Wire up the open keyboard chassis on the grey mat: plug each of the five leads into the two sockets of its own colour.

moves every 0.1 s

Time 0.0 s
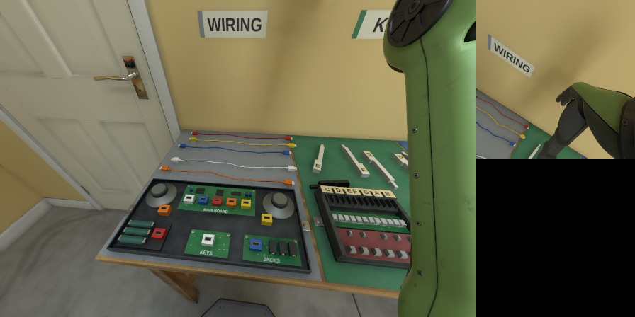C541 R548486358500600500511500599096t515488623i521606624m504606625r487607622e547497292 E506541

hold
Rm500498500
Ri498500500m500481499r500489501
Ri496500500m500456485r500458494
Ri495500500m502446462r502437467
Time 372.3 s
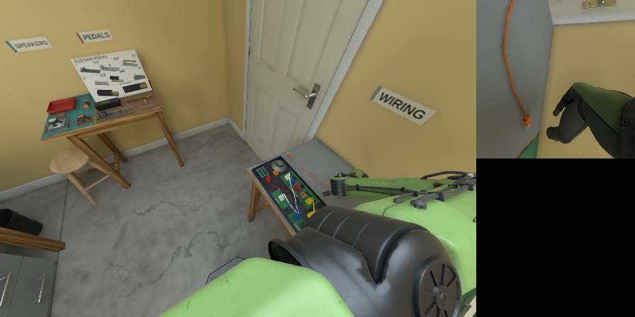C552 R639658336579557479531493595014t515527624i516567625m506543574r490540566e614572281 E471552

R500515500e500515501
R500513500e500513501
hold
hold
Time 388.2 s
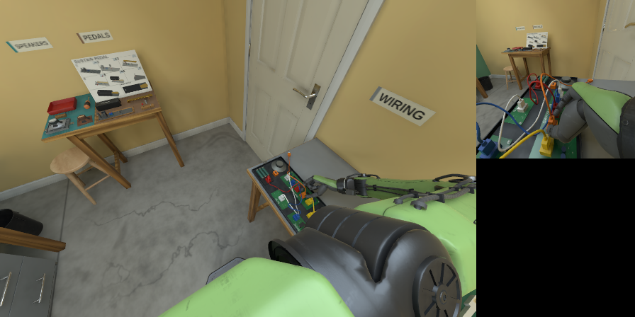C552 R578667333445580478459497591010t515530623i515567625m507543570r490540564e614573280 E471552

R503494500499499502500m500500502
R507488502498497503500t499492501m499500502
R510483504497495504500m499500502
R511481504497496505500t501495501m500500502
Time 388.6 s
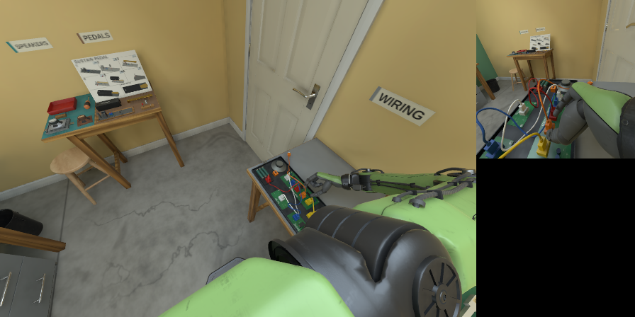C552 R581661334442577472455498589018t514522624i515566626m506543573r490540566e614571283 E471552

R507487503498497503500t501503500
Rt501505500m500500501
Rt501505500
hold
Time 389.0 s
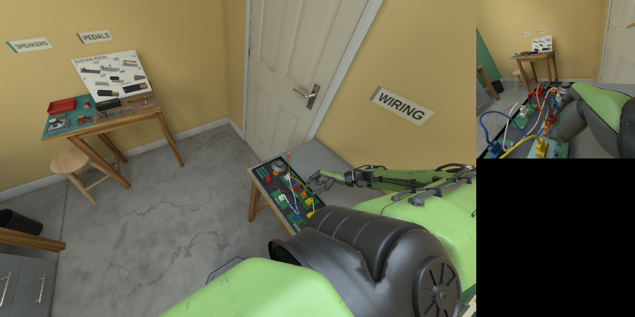C552 R583659334442576470453498588013t515527625i515566626m506543574r490540566e613570284 E471552

hold
hold
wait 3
R497492512506494498500t500499500i500501500
R495483525513488496500
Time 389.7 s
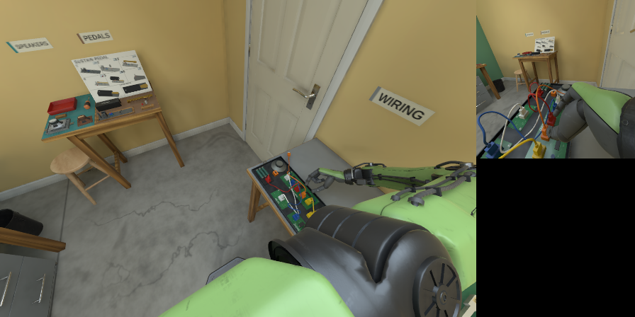C552 R582657338445578472448494585013t515527625i515567626m506543574r490540566e613569286 E471552

R493476536518484494500
R492473539521482493500
R491471541523481491500
R491471541524482491500
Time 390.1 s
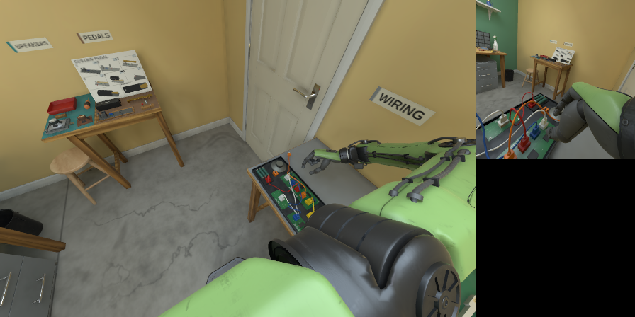C552 R579646355460591486426478564014t515527625i515567626m506543574r490540566e610562295 E471552

R491471540524483490500
R492471540524484490500
R492471539525484489500
R492472538525485489500
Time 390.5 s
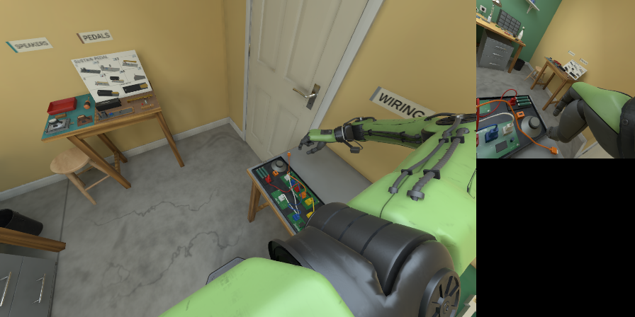C552 R577634373476596512410473534014t515527625i515567626m506543574r490540566e606554303 E471552

R492473536524486488500
R492475534524488488500
R493478529521490489500
R495481524518492491500
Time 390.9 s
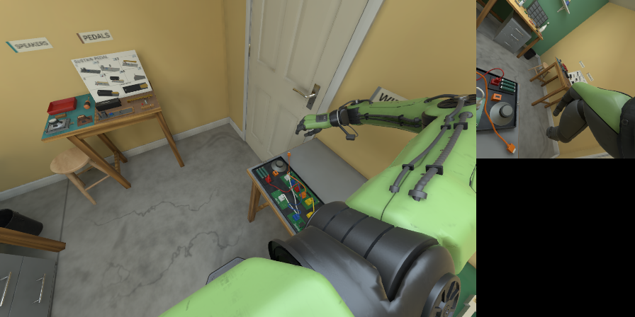C552 R574624388487591540402482511014t515527625i515567626m506543574r490540566e603547307 E471552

R497486518513494493500
R497490512509496495500
R498495507505498497500
hold
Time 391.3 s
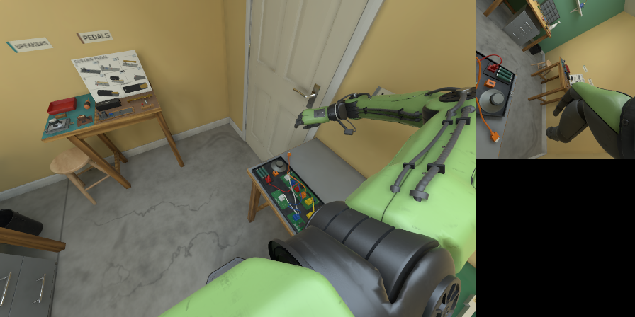C552 R573620393491586550401487504014t515527625i515567626m506543574r490540566e602544309 E471552

hold
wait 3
R500503500e500504499
R500509500e500510500
R500515500e500516500
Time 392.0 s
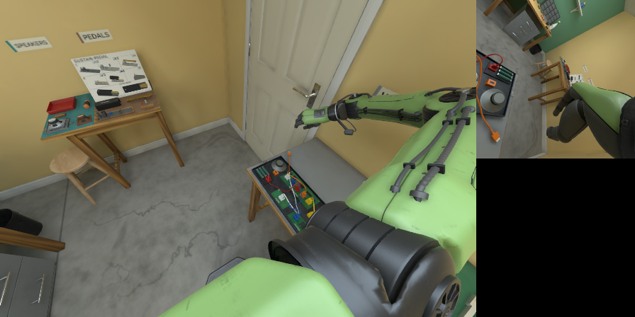C552 R573620393491586549401487504014t515527625i515567626m506543574r490540566e602544309 E471552

R500520500e500520499
R500525500e501523499
R500529500e501525499
R500527501e501524499
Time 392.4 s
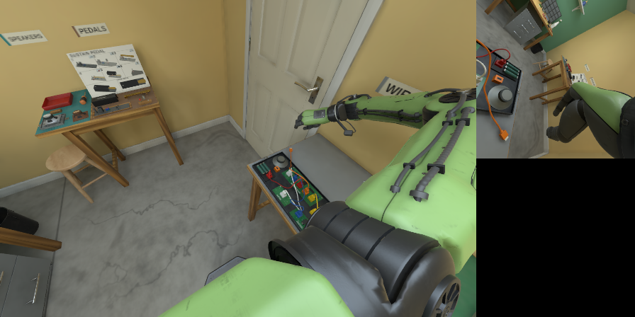C552 R573621392491586550401488504014t515527625i515567626m506543574r490540566e602545308 E471552

R499524501e501523499
R499522501e500523500
R500524501e500523499
R500523501e500523500
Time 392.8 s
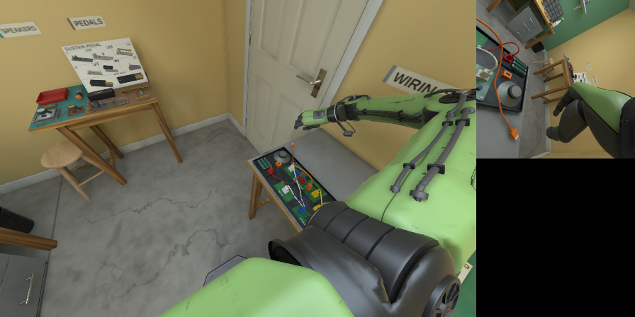C552 R573621392491586550401488504014t515527625i515567626m506543574r490540566e602545308 E471552

R500524501e500523499
R500524502e500523500
R500523501e500523500
R499523501e500523500
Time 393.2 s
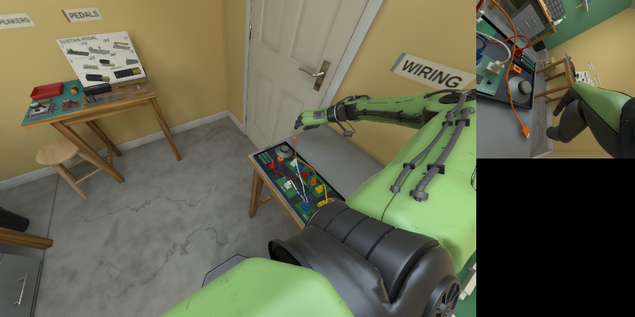C552 R574621392492586550401488504014t515527625i515567626m506543574r490540566e602545308 E471552

R499524501e500523500
R500522501e500523500
R500518501e500521500
R500511502e499515501
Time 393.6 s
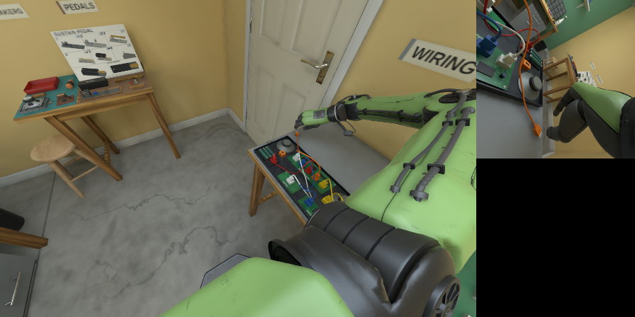C552 R573620392491586550401487504014t515527625i515567626m506543574r490540566e602545308 E471552

R500505501
hold
hold
hold
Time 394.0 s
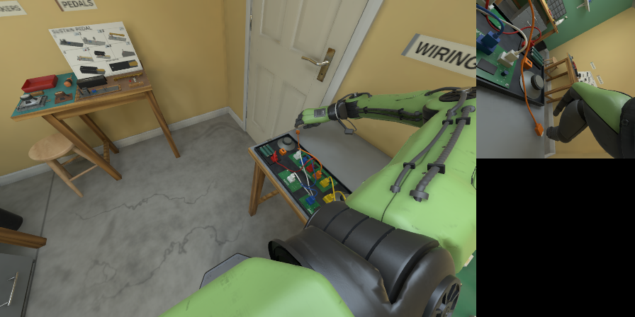C552 R573620393491586549401487504014t515527625i515567626m506543574r490540566e602544309 E471552

hold
R499504500501501499500
R499507499502502499500
R500506499
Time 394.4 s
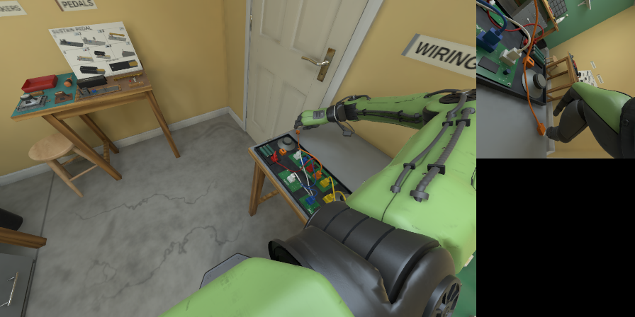C552 R573622393492586551401488505014t515527625i515567626m506543574r490540566e602545308 E471552

hold
R499500500500500499500
R499500500
hold
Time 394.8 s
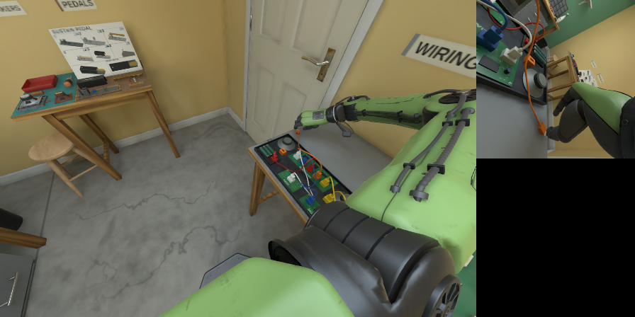C552 R573622393493586551401489505014t515527625i515567626m506543574r490540566e602545308 E471552

hold
hold
hold
R500500499
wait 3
R500505501502502498500
R500511502504505496500
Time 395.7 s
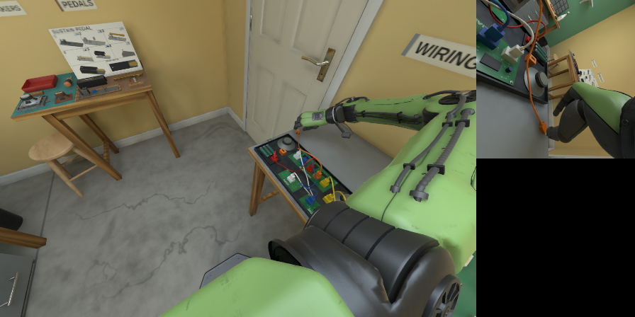C552 R574623393495585552401490507014t515527625i515567626m506543574r490540566e602546308 E471552

R500515503505506495500
R499515503505507494500
R499514503505506494500
R499510502504506495500
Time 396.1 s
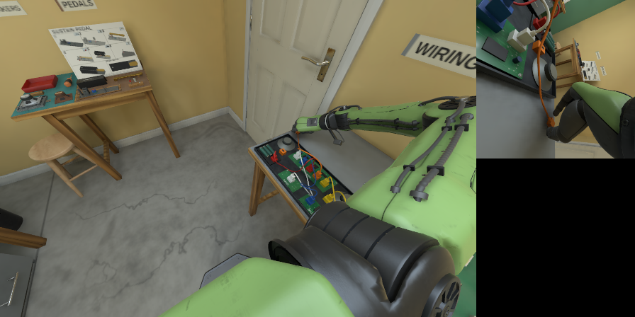C552 R574629394507581558401498516014t515527625i515567626m506543574r490540566e603548307 E471552

R499508500503504497500
R499505499502503498500
hold
R500503500
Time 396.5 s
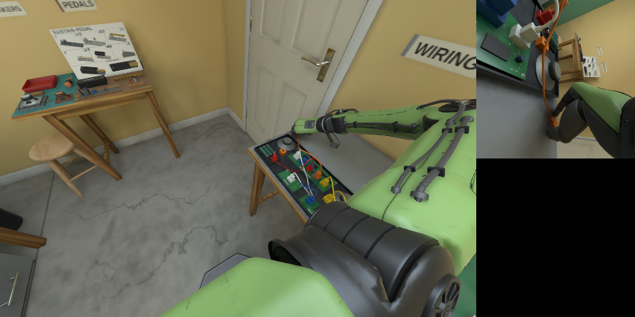C552 R574631395511579560402500519014t514526625i515567625m506543574r490540566e604549307 E471552

R501503500500500500500
Rt501506500i500495500
hold
Rt501507500
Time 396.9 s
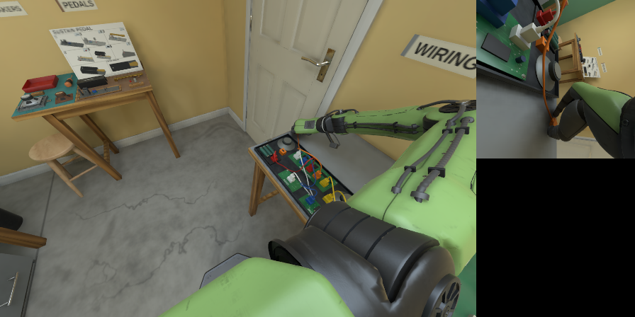C552 R574631395511579560402499519010t514530625i515565626m506543574r490540566e604549307 E471552

Rt501507500i501493500
Rt501507500
Rt501507499i501492499
Ri502490499
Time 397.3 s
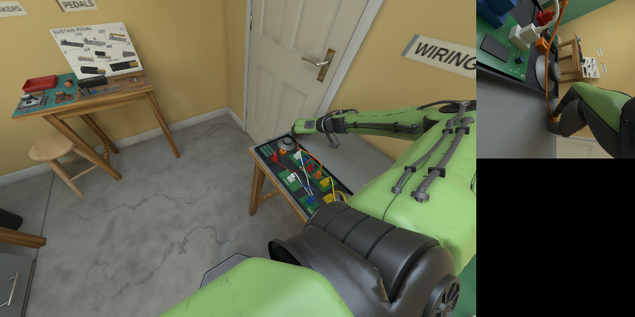C552 R573630395511579560402499519003t514535625i515564627m506543574r490540566e604549307 E471552

Rt501510497i502486496m500500499r500500499
Rt502519493i504477491m500500497r500500497
Rt504526488i506470486
R503502501499500500500t504525489m500500497r500500497
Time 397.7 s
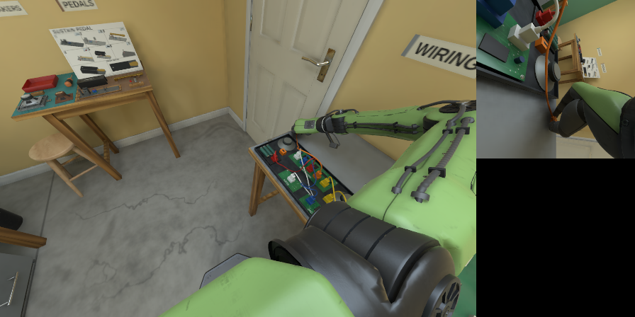C552 R573630395511579560402499519000t515538624i515563626m506544571r490541563e605549306 E471552

R504498501498498501500t503524490m500500497r500500497
R504494501497496502500m500500497
R502488500496495504500t503522492i505474490m500500497r500500497
R500485500496495504500t502515495i503482494m500500497
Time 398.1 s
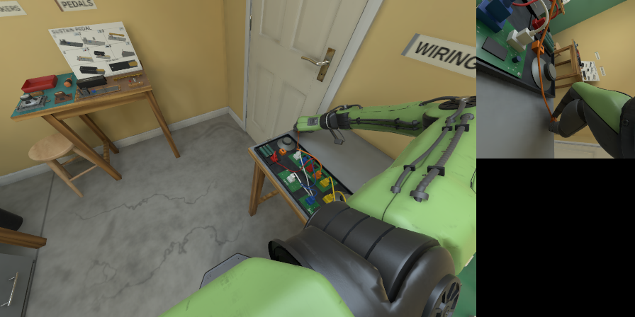C552 R574627395504582557401495513002t514536625i515561626m506544568r490541559e603548307 E471552

R500486500497496504500t502512496i503485495m500500497r500501497
R500490500497497503500t502513495m500500497
Ri502486495m500500497r500501498
Rt502514496m500501498r500501499
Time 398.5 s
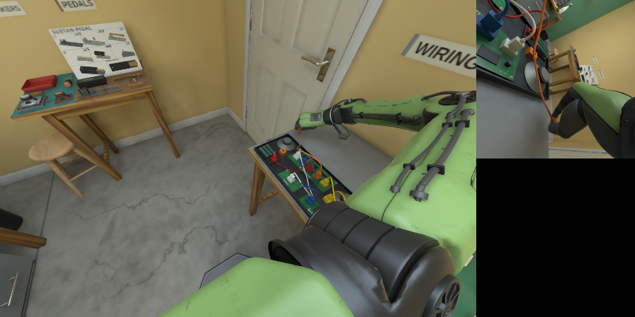C552 R574624395499584554401492510003t514535624i516560626m506544564r490542557e602546308 E471552

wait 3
R500500500
hold
hold
R500497500t503515495i502487496m500500499r500501499
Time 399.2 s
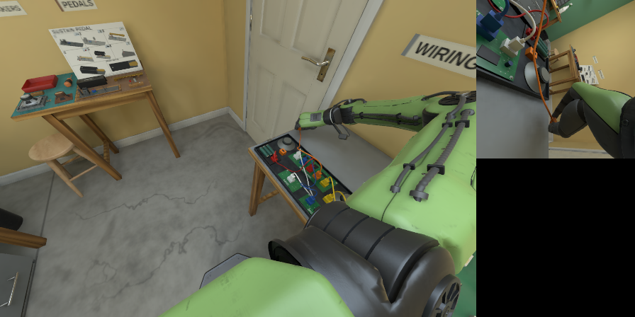C552 R574624395499584554401493510003t514535625i515560626m506545563r490542556e603546308 E471552

R500491500e500491500
R499484500e500484500
R499481499e501481499
R500484499e501484499
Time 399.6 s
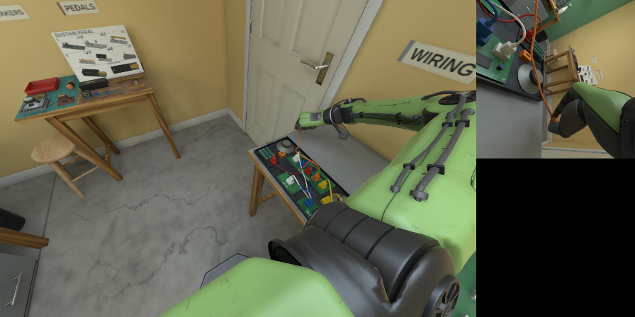C552 R574624395499584555401492510003t515535625i515561626m507545563r490543555e602546308 E471552

R500492500e501491499
R500498500e500498500
hold
hold
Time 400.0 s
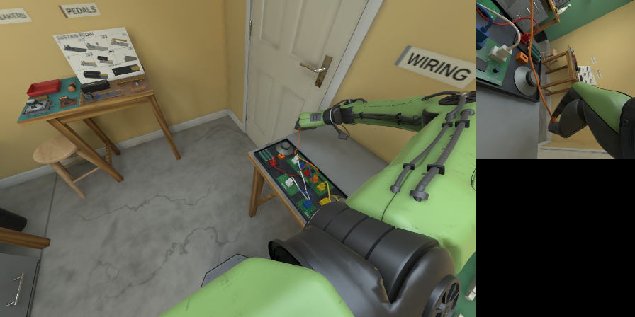C552 R574624394499584554401492510003t515535625i515561626m507545563r490543555e602546308 E471552

hold
R496496496494503505500
R492492491486505511500
R489488487480507515500
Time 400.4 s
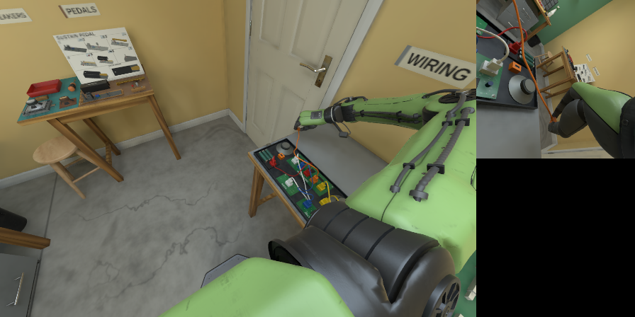C552 R571622392492590543403484516003t515535625i515561626m507545563r490543555e602545308 E471552

R487487484477509516500
R486487483475510516500
R485489482474510516500
R485492482474511515500
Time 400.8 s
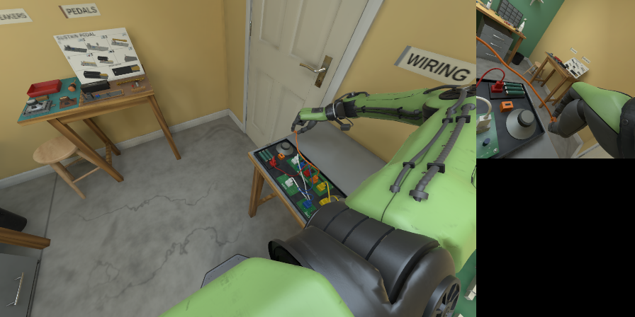C552 R565617383474596511412472539003t515535625i515561626m507545563r490543555e601543309 E471552

R485494481474512514500t502515495i503485495
R485496480474512513500t502514496i502486496
R485500479473513513500
R485505480473514513500
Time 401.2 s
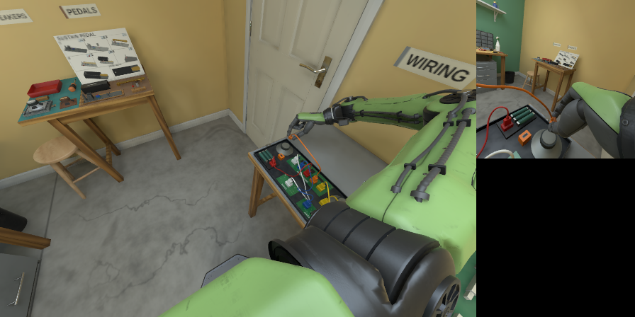C552 R558617374455588481427476564003t515535625i515561626m507545562r490543555e602545308 E471552

R486509482474514512500t502514495
R488512483476515511500
R489515484477515509500
R491515486481513507500
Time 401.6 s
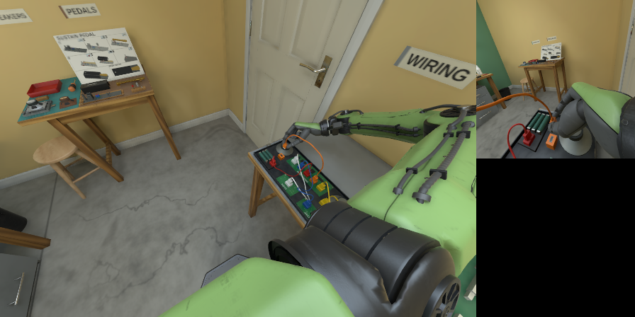C552 R552622366437570465446493584003t515536625i515561626m507545562r490543555e605551305 E471552

R494516490486511505500
R497514495494508501500
R499512499500505498500
R500508500
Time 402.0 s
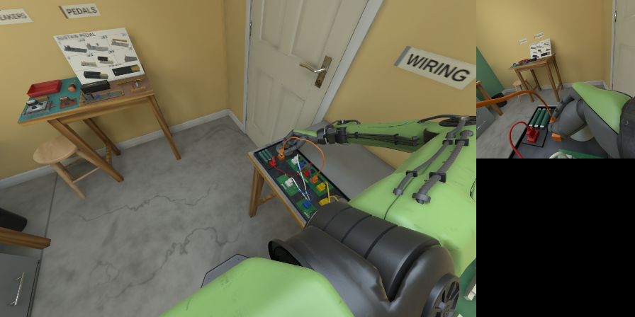C552 R551627364433566467455499589003t515536624i515561626m507545562r490543555e607554302 E471552

hold
hold
hold
R500500499502499500500
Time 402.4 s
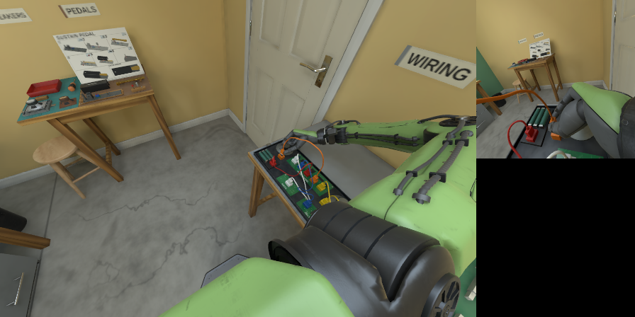C552 R551627364433567467455499589003t515536624i515561626m507545562r490543555e607555302 E471552

R500501499504499499500
R500502500
R500503500
R500504499501500500500
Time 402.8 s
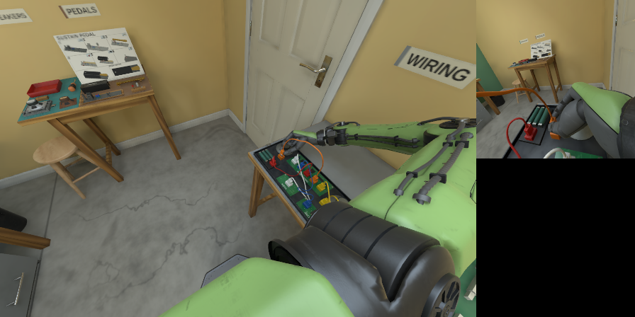C552 R551628364434568469454496589003t515536624i515561626m507545562r490543555e607555302 E471552

R500503500
R499502500501501499500
hold
R500501500
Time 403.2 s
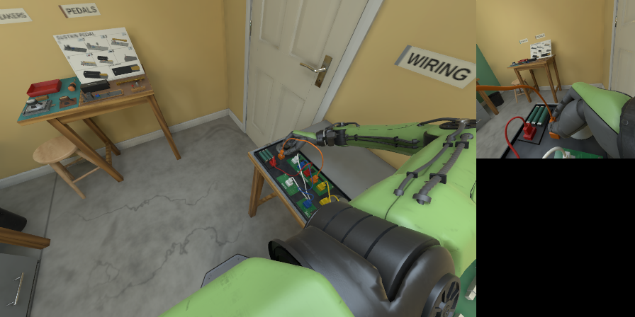C552 R551629364434569470455495589003t516536624i515561626m507545562r490543555e607556302 E471552

R502501499t501516495i503483494
Rt501518494i504480493
R500501498499500500500t501521492i504478491
R499501498t501519493i502480492
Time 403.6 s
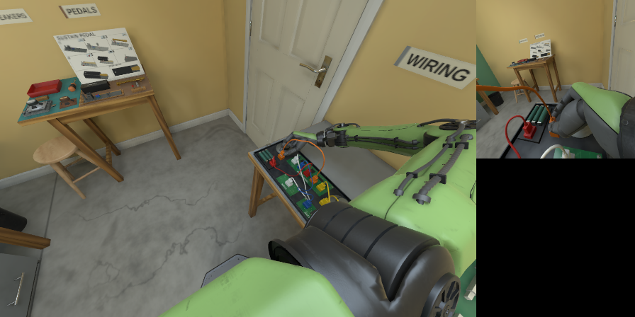C552 R551630364434569470455496589002t515536624i516561626m507545562r490543555e607556301 E471552

R498501499500500500500t502521492i502478491
R499502500t503523491i504476491
R500502501t504526489i505474489
Rt503527489i505473488
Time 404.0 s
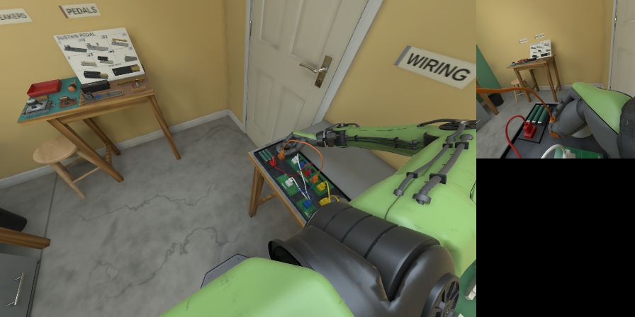C552 R551629364434569470455495589002t515536624i516561626m507545562r490543555e607556301 E471552

R500501500
Rt503526489
hold
hold
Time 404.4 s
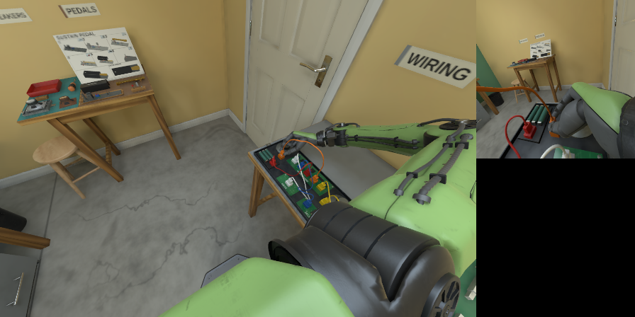C552 R551629364434569470455495589002t515536625i516560626m507545562r490543555e607556301 E471552

R500500500
R500498500500500500500
R499497500
R499496500500499501500t503523491i503476490
